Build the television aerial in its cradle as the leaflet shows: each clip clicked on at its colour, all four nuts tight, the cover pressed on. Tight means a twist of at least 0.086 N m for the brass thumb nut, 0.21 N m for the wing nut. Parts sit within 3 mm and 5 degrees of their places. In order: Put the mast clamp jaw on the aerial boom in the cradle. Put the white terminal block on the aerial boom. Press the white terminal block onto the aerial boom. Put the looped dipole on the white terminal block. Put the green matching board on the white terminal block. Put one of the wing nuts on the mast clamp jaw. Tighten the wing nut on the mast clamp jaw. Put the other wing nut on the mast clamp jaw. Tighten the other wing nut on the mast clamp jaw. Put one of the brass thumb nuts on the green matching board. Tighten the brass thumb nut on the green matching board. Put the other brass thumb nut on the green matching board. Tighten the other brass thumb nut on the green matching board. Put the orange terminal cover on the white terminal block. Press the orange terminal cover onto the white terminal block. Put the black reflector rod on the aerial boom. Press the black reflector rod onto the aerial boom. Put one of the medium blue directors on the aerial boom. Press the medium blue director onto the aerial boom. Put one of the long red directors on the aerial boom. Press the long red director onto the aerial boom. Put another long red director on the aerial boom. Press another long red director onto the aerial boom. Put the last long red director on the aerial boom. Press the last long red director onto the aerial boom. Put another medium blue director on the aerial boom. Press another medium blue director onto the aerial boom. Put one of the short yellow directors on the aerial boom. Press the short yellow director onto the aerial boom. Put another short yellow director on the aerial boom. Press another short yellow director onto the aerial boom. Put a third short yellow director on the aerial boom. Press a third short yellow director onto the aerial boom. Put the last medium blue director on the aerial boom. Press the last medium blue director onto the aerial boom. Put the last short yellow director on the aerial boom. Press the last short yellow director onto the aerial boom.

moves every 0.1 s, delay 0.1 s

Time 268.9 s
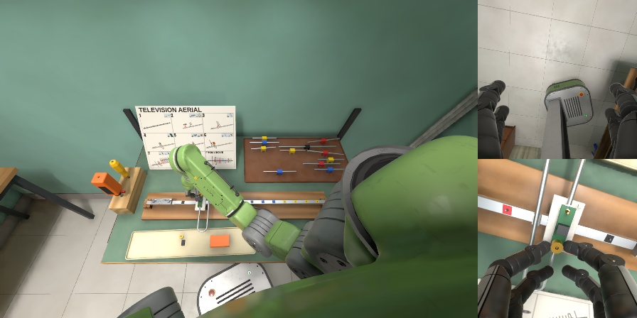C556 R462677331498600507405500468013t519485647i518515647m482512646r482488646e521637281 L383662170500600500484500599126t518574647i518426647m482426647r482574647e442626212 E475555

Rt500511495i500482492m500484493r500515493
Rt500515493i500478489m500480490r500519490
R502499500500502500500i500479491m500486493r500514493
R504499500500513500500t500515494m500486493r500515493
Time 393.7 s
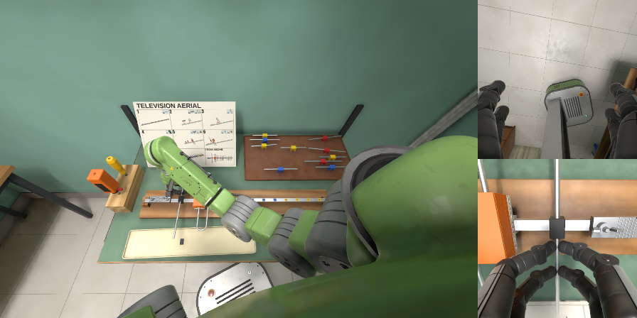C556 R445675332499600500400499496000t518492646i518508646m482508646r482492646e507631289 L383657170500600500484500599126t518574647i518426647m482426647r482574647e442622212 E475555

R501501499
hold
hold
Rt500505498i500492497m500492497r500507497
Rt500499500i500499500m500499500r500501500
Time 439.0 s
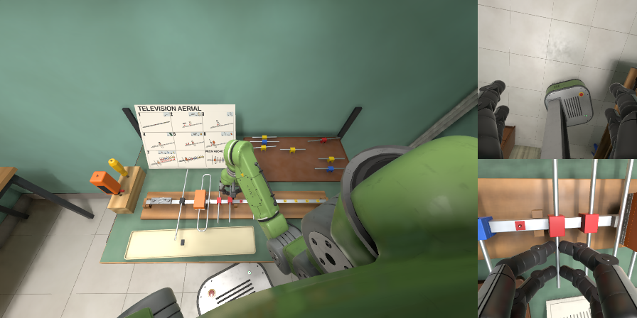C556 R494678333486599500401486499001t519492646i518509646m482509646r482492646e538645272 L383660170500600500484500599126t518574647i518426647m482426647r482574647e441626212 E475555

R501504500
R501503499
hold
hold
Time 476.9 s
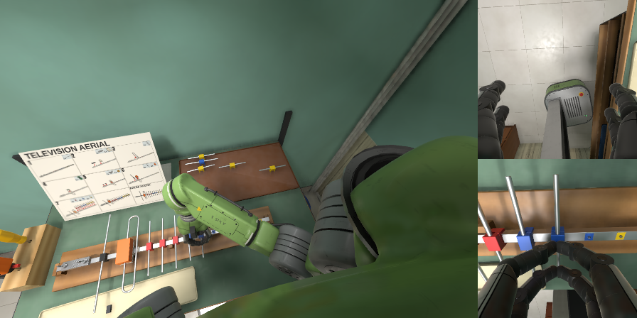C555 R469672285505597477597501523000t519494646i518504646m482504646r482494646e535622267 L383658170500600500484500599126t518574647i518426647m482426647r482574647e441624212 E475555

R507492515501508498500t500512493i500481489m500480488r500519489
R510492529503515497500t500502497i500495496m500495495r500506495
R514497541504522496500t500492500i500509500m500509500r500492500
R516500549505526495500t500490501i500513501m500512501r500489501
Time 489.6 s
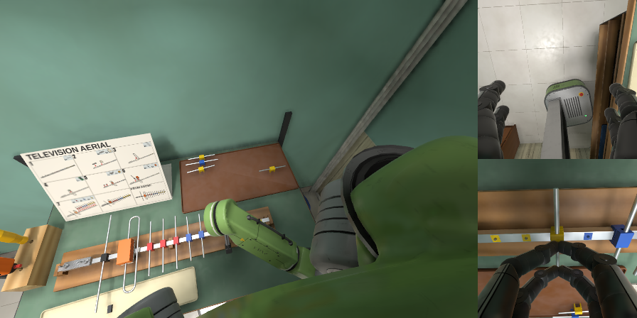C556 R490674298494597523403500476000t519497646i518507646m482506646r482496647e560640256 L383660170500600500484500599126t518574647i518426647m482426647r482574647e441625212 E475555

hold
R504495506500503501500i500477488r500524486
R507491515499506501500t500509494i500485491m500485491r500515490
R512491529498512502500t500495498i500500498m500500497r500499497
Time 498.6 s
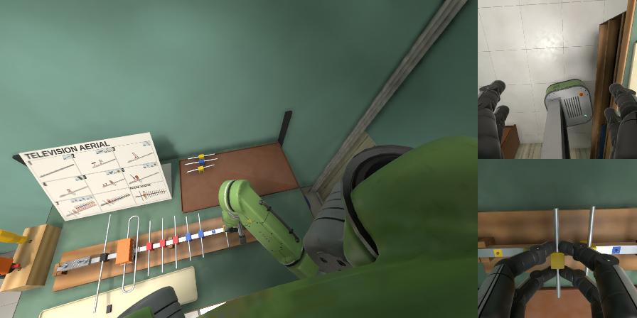C555 R501674297500600500403500476001t519491646i518509646m482509646r482491646e558636251 L383658170500600500484500599126t518574647i518426647m482426647r482574647e441624212 E475555

R501502500
R501503500
R500504500
R500505500
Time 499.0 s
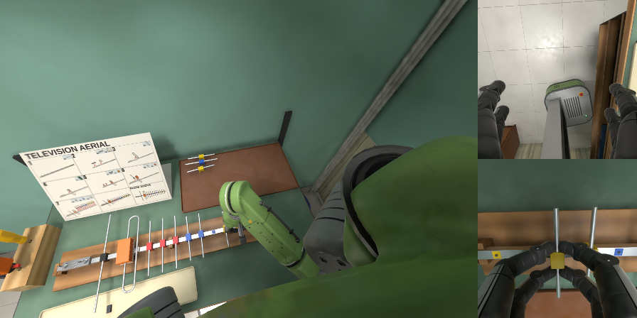C555 R501676297500600500403500476001t519491646i518509646m482509646r482491646e558636251 L383658170500600500484500599126t518574647i518426647m482426647r482574647e441624212 E475555

R501504500
R501503501
hold
R501501500
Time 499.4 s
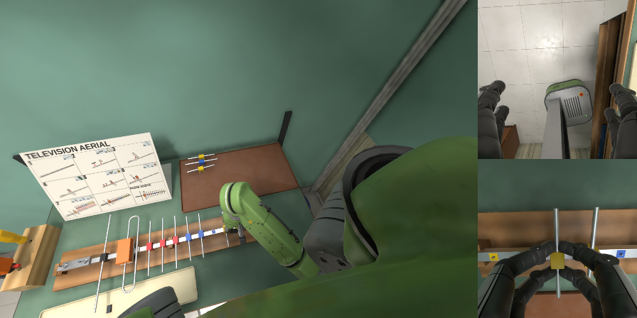C555 R501677297500600500403500476001t519491646i518509646m482509645r482491645e559637251 L383659170500600500484500599126t518574647i518426647m482426647r482574647e441624212 E475555

hold
Rt500505498i500492497m500494498r500507498
Rt500502499i500497499m500498499r500502499
Rt500499500i500501500m500501500r500499500
Rt500499500i500501500r500499500
Rt500498500i500502500m500502500r500498500
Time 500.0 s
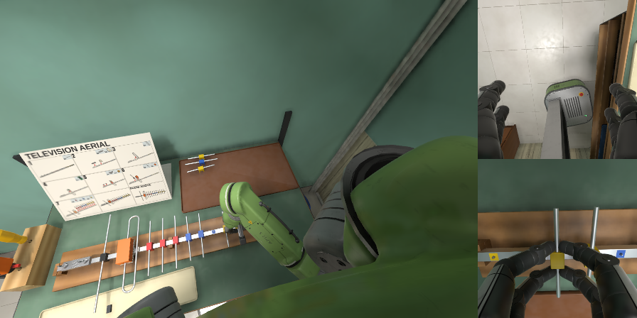C555 R501677297500600500403500476004t519490646i518510646m482510645r482490646e559637251 L383659170500600500484500599126t518574647i518426647m482426647r482574647e441624212 E475555

Rt500497500i500503500m500503500r500497500
Rt500493500i500507500m500507500r500493500
Rt500490501i500510501m500511501r500490501
Ri500511501m500512502r500490501
Rt500497501i500506501m500506501r500495501
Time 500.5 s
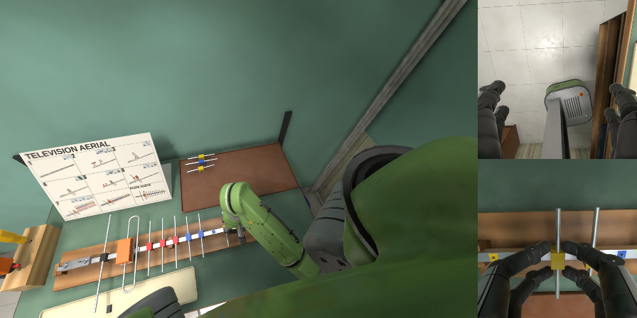C555 R501677297500600500403500476019t519482646i518517646m482517646r482483646e559637251 L383658170500600500484500599126t518574647i518426647m482426647r482574647e441624212 E475555

R500499500i500501500m500501500r500499500
R500496500m500498500r500501500
R501493500
R501492501
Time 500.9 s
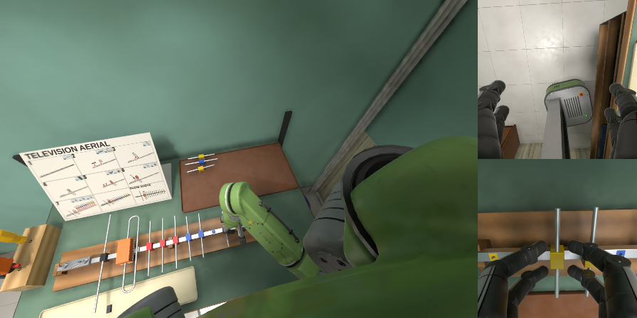C555 R501676297500600500403500476024t519481647i518520647m482520646r482480646e559636251 L383658170500600500484500599126t518574647i518426647m482426647r482574647e441624212 E475555

R500492501
R501495500
hold
hold
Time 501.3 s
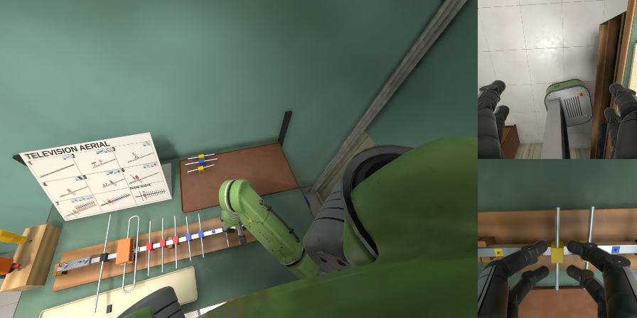C555 R501674297500600500403500476023t519481647i518520646m482520647r482481646e558635251 L383658170500600500484500599126t518574647i518426647m482426647r482574647e441624212 E475555

hold
R500499501501500500500t500506500i500495500m500495500r500504500
R500499502503500500500
R500498503505500501500t500506500m500495500r500504500
R500498503505500502500t500506500i500495500m500495500r500505500
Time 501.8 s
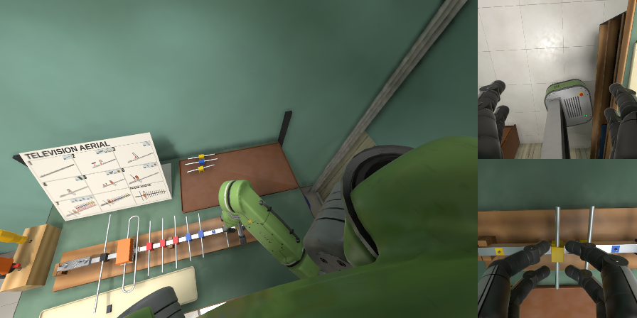C555 R501673298500600503403500476014t519486647i518516647m482516647r482484646e559636251 L383658170500600500484500599126t518574647i518426647m482426647r482574647e441624212 E475555

R500498502505500502500t500506500i500495500m500495500
R500499502506500501500t500506500i500495500m500495500r500505500
R500499503506500501500t499506500i500495500m500495500r500505500
R500499503505500501500i500495500m500495500r500505500
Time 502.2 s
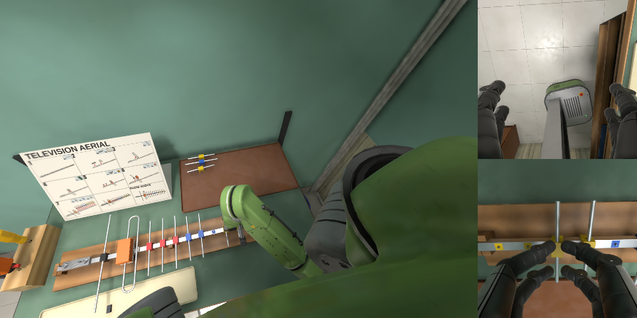C555 R501673299497599511403500476002t519493647i518511647m482510647r482488646e562637250 L383658170500600500484500599126t518574647i518426647m482426647r482574647e441624212 E475555

R500498503505500501500i500495500m500495500r500505500
R500498503506500501500i500495500m500496500r500505500
R500499502506500502500t500504498i500495498m500496498r500504498
R500499502505500502500i500494498m500495498r500504498
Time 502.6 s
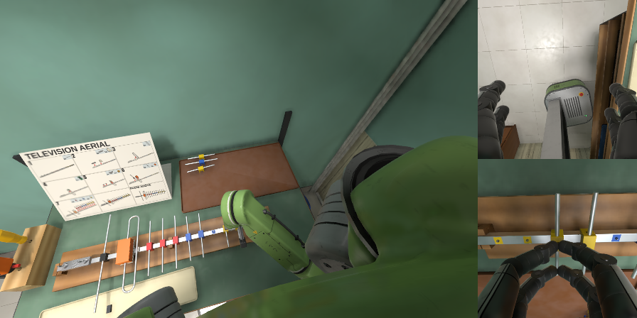C555 R501672300496598519403500476000t518495648i518508648m482507647r482493647e565638250 L383658170500600500484500599126t518574647i518426647m482426647r482574647e441624212 E475555

R501500502504500501500i500495498
R501503502t500504498i500494497m500494498r500505498
R500505501
R500505500
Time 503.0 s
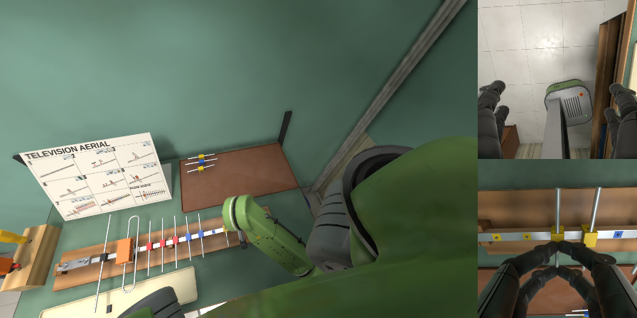C555 R500672301494597524403500476000t518495647i518507647m482506647r482493646e566638250 L383658170500600500484500599126t518574647i518426647m482426647r482574647e441624212 E475555

R501507500t500510495i500486493m500487493r500513494
R501509500t501516491i500478488m500478487r500521488
R500511501t501518491i500475487m500476486r500524487
R500512500i500476487
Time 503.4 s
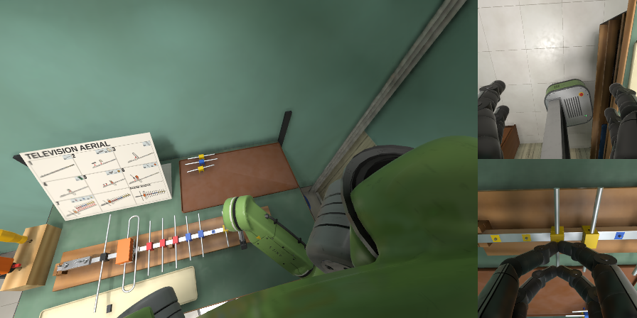C555 R500673301494597524403500476000t518496646i518507646m482505646r482494646e566638250 L383659170500600500484500599126t518574647i518426647m482426647r482574647e441624212 E475555

R500500501
hold
hold
Rt500516491
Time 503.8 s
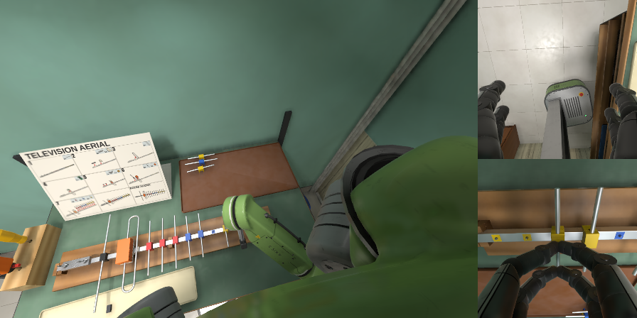C555 R500673301495597523403500476000t519497646i518507646m482504646r482494646e566638250 L383658170500600500484500599126t518574647i518426647m482426647r482574647e441624212 E475555

hold
hold
R496496506500496499500t500514492i500478488m500480488r500520488
R491492514500491498500t500504496i500490494m500492494r500509494
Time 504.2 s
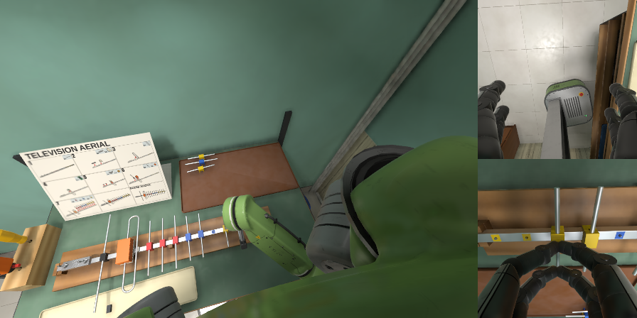C555 R500673301495597523403500476000t518497646i518507646m482504646r482494646e565638250 L383658170500600500484500599126t518574647i518426647m482426647r482574647e441624212 E475555

R482493526501484496500t500491499i500504499m500506499r500495499
R475497536501477494500t500486500i500511501m500513501r500488501
R471501544501472493500t500488501
R470503547501469493500t500493501r500492502
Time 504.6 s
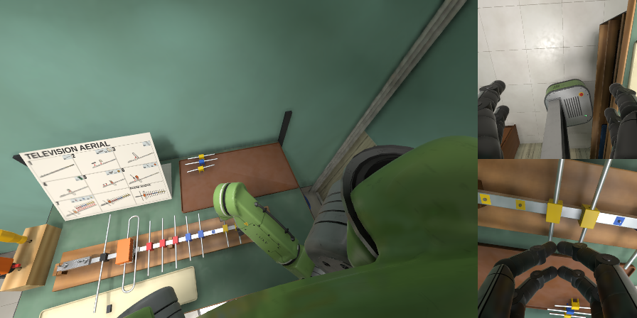C555 R492671313495597523413507451010t518486646i518512646m482512646r482488645e549639258 L383658170500600500484500599126t518574647i518426647m482426647r482574647e441624212 E475555

R469504548501468493500t500499501i500503501m500503501r500497501
R468504547502469493500
R468504547502469493500m500499500
R469504547501469493500i500499500r500501500
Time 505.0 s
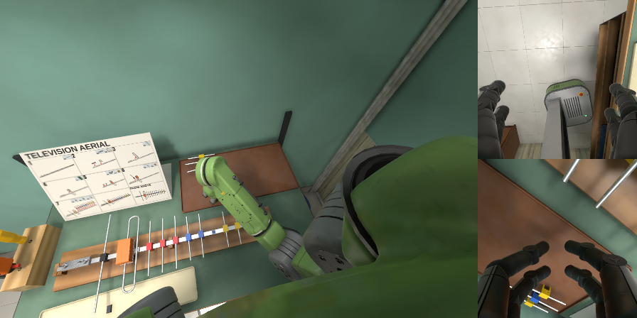C556 R478673333496598521445516418018t518483647i518517647m482517647r482483647e532638273 L383658170500600500484500599126t518574647i518426647m482426647r482574647e441624212 E475555

R469504548501468493500t500501500
R469504547502469494500i500498500m500499500
R471505544502470495500r500501500
R474505539501473495500
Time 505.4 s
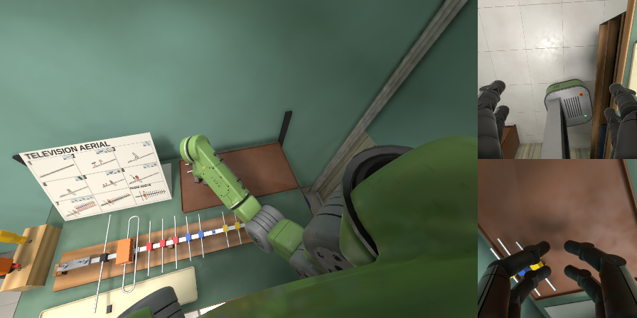C556 R465675353497598520488520403016t518484647i518516647m482516647r482484647e518632289 L383658170500600500484500599126t518574647i518426647m482426647r482574647e441624212 E475555

R481506529501480496500
R488506518502488498500
R495505507502494500500
R500501501501498501500
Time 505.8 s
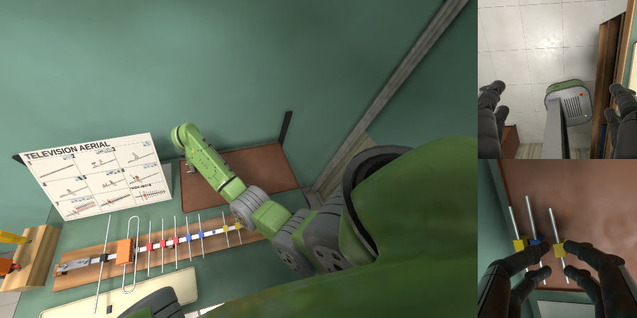C556 R457678363498598520514520403015t518484647i518515647m482516647r482484647e512628296 L383658170500600500484500599126t518574647i518426647m482426647r482574647e442624211 E475555

hold
hold
R501501500500498500500
R501501499500495500500
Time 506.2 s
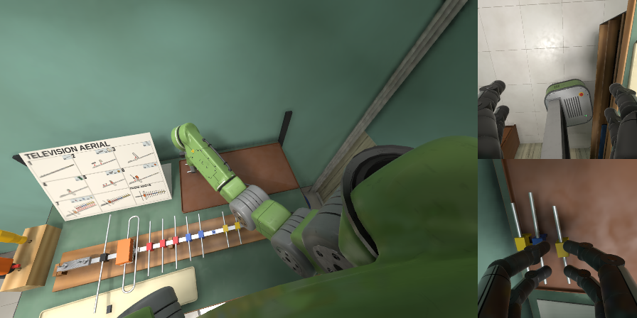C556 R457678364497598520515520403015t518484647i518515647m482516647r482484647e512628296 L383658170500600500484500599126t518574647i518426647m482426647r482574647e441624212 E475555

R502501499500493500500
R503502498501493500500
R503506498501493501500
R503510497500494501500
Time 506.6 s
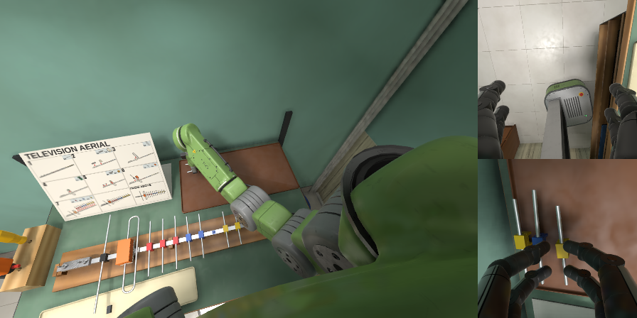C556 R457679363495598520523521405015t518484647i518515647m482516647r482484647e513629295 L383659170500600500484500599126t518574647i518426647m482426647r482574647e442624211 E475555

R503512499500496500500
R502512499
R501508500
hold
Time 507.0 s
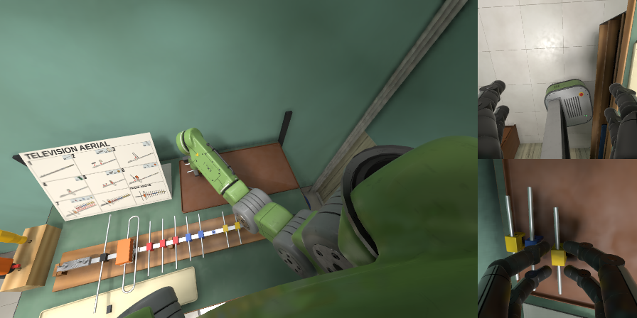C556 R458684363494598520529521407015t518484647i518515647m482516647r482484647e514630294 L383658170500600500484500599126t518574647i518426647m482426647r482574647e441624212 E475555

hold
hold
hold
hold
R502499499
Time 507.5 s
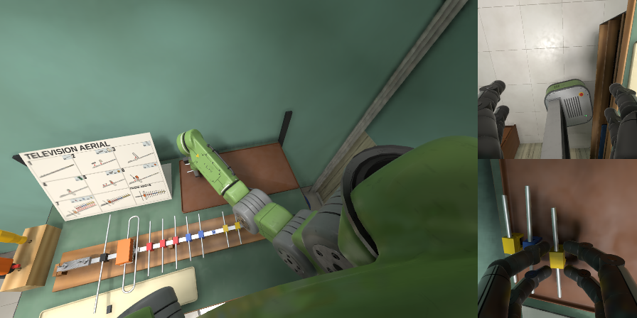C556 R458685363494598520529521407015t518484647i518515647m482516647r482484647e514631294 L383658170500600500484500599126t518574647i518426647m482426647r482574647e441624212 E475555

hold
hold
hold
Rt500505500i500494500m500495500r500505500
hold
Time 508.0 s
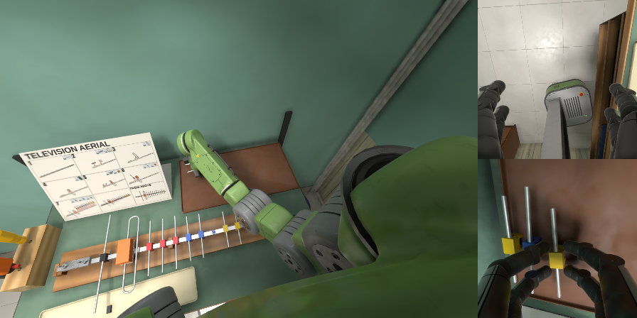C556 R458684363494598520529521407013t518485647i518514647m482515647r482485647e514631294 L383658170500600500484500599126t518574647i518426647m482426647r482574647e441624212 E475555

Rt500505500m500495500r500505500
Rt500502499i500495498m500496498r500504498
Rt500506497i500490495m500491496r500510496
Rt500509495i500485492m500487493r500514493
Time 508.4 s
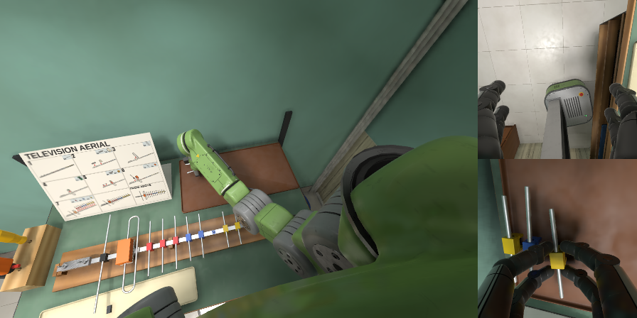C556 R458684363494598520529521407004t518489646i518509646m482510646r482489646e514631294 L383659170500600500484500599126t518574647i518426647m482426647r482574647e441624212 E475555

Rm500488494
Rt500508496i500488494r500512494
Rm500489495
hold
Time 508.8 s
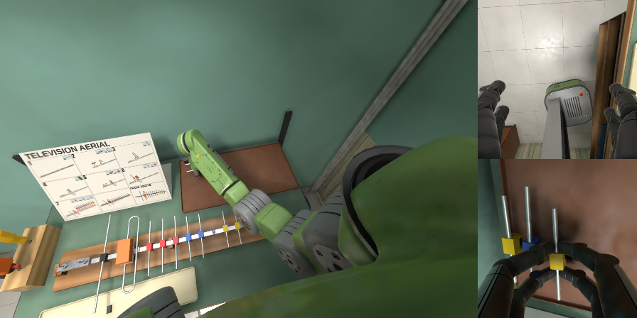C556 R458684363494598520529521407001t519491645i518508645m482508645r482491645e514631294 L383658170500600500484500599126t518574647i518426647m482426647r482574647e441624212 E475555

hold
R504490497500502500500
R508481493499505500500
R519479482498513501500
R531482471497522501500
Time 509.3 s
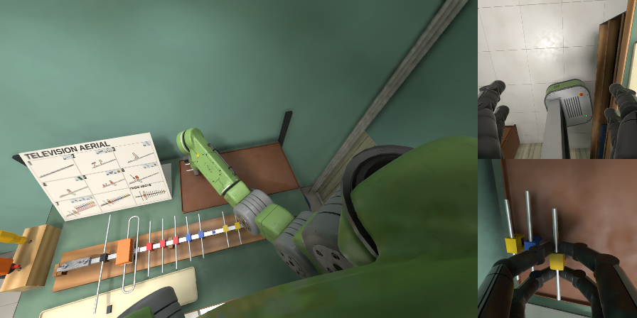C556 R459681361494598520526521406001t519491645i518508645m482508645r482491645e515630293 L383658170500600500484500599126t518574647i518426647m482426647r482574647e442624211 E475555

R539487463496528500500
R542492460496531500500
R543496459496532499500
R544496460497532499500
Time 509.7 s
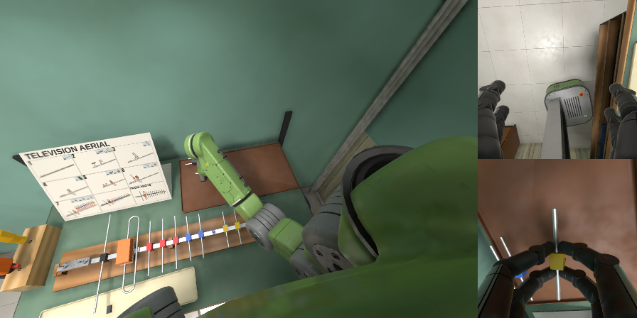C556 R476675346500599517484516403001t519491645i518508645m482508645r482491645e528635280 L383658170500600500484500599126t518574647i518426647m482426647r482574647e441624212 E475555

R544496459498532499500
R544496459498532498500
R544496459498532498500e529494468
R543497459499532497500
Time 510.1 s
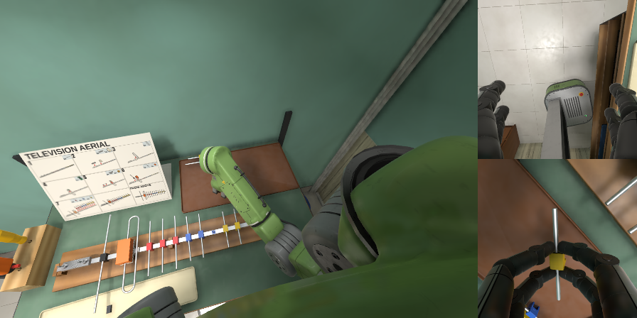C556 R494673329508599513442515420001t519491645i518508645m482508645r482491645e541635265 L383659170500600500484500599126t518574647i518426647m482426647r482574647e441624212 E475555

R543497459500532497500
R543497459500532497500
R542497461500531497500
R538499465501528496500
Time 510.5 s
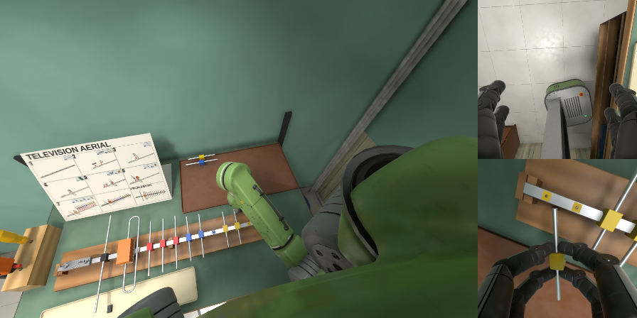C555 R512672312515599508413517453001t519491645i518508645m482508645r482491645e554633251 L383659170500600500484500599126t518574647i518426647m482426647r482574647e441625212 E475555

R529503474501521497500
R519505483500514498500
R510504492500507498500
hold
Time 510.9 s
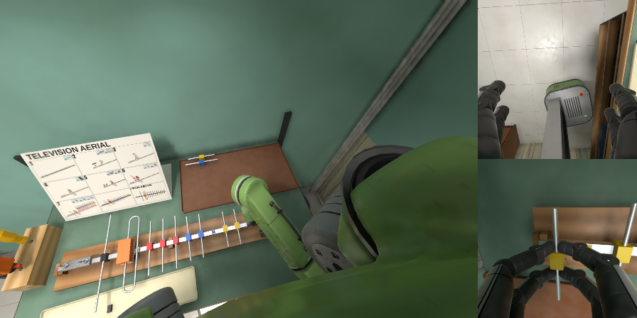C555 R523672302519598505404520479001t519491645i518508645m482508645r482491645e560632244 L383659170500600500484500599126t518574647i518426647m482426647r482574647e441625212 E475555

hold
R500501500499500500500
hold
R500502501
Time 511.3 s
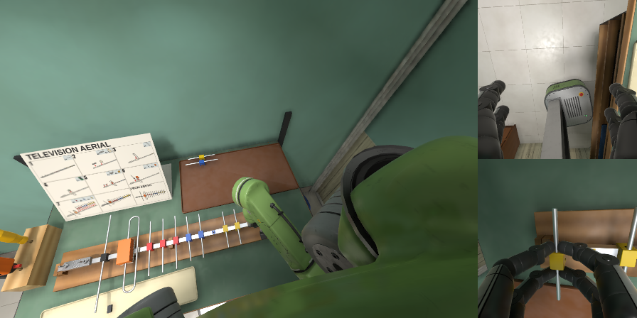C555 R523673302521598505405521479001t519491645i518508645m482508645r482491645e560632244 L383659170500600500484500599126t518574647i518426647m482426647r482574647e441625212 E475555

R500504501
R500505501
R500505501
R500505501
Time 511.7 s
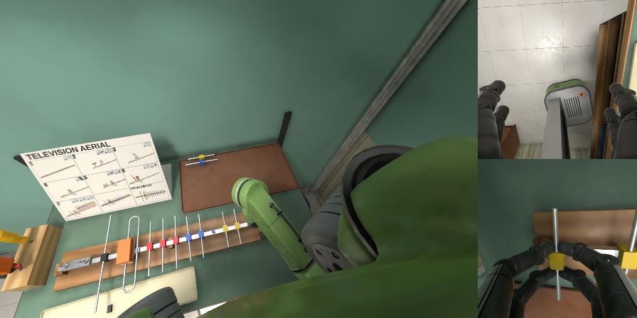C555 R523675302521598504405521479001t519491645i518508645m482508645r482491645e560633245 L383659170500600500484500599126t518574647i518426647m482426647r482574647e441625212 E475555

R500504500
R500503500
R500502500
R501503500
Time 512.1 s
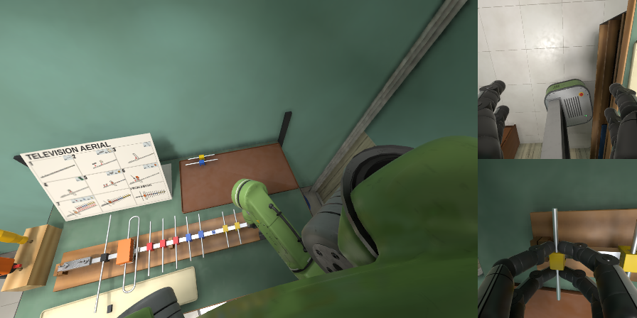C555 R522676302521598504405521479001t519491645i518508645m482508645r482491645e560634245 L383659170500600500484500599126t518574647i518426647m482426647r482574647e441625212 E475555

R501505500
R501505500
R501505500
R500503500
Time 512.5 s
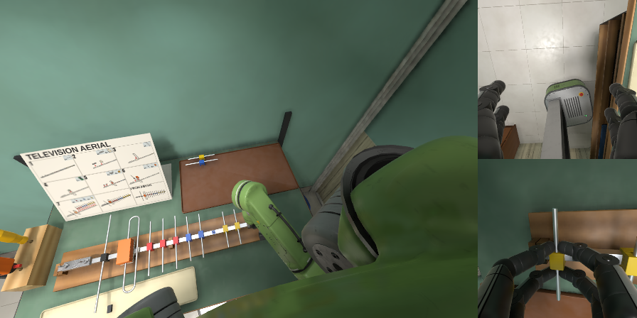C556 R523678302521598505405521479001t519491645i518508645m482508645r482491645e560636244 L383659170500600500484500599126t518574647i518426647m482426647r482574647e441625212 E475555

hold
Rt500509496i501489495
hold
R500500500
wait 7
Rt499508496i501490496m501490496
Rt500504498i500495498m500495498r500506498
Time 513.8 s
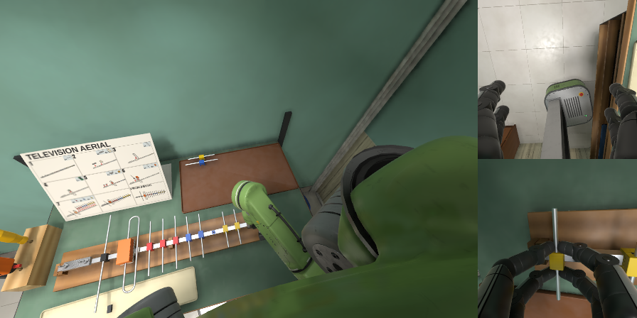C555 R522678302521598504405521479001t519491645i518508645m482508645r482491645e560636244 L383659170500600500484500599126t518574647i518426647m482426647r482574647e441625212 E475555

Rt501500500i500499500m500500501r500500501
Rt500499500i500501500m500501500r500499500
Rt500498500i500502500m500502500r500498500
Rt500498500i500503500m500503499r500498499
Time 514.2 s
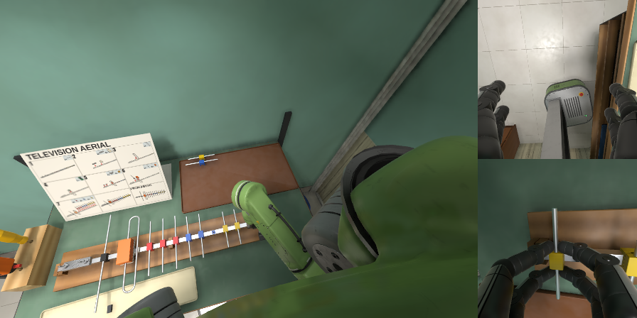C555 R522678302521598504405521479003t519489645i518508645m482509645r482490646e560636245 L383659170500600500484500599126t518574647i518426647m482426647r482574647e441625212 E475555

Rt500497500i500504500m500504500r500497500
Rt500493501i500510501m500509501r500493501
Rt499491501i500512501m500511502r500491501
Rt499491501i500509501m500507501r500490501
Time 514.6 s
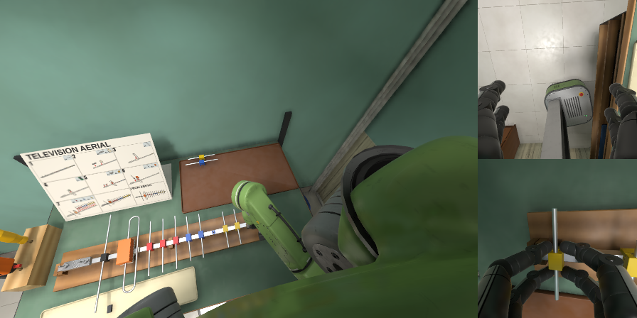C555 R522678302521598504405521479015t519484646i518515645m482515645r482485646e560636244 L383659170500600500484500599126t518574647i518426647m482426647r482574647e441625212 E475555

Rt500498501i500503501m500503501r500495501
R501498501r500499501
R501495500r500502500
R501493500
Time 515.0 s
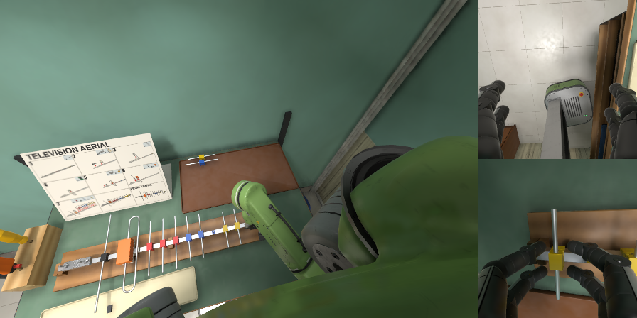C555 R523678302520598504405521479024t519480647i518520647m482520646r482479647e560635244 L383659170500600500484500599126t518574647i518426647m482426647r482574647e441625212 E475555

R501492500
R501494500e500493500
R500497500e500495500
R500499501e500498500
